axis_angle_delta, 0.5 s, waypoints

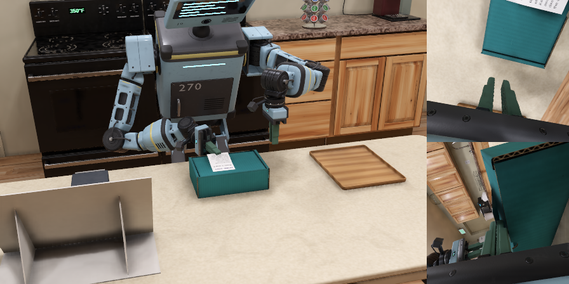R 501 -22 833, 93 34 -13, -14 -1 -99, 0. L 588 158 903, 3 0 -100, -100 -2 -3, 14. Base. Camera 2013 -328 1559, -90 17 -40, 20 98 -3

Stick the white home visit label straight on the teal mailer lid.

right position: 0.0 0.0 0.1; gripper: 0.0
left position: 1.2 -13.9 -2.8
base: 0.0 0.0 0.0
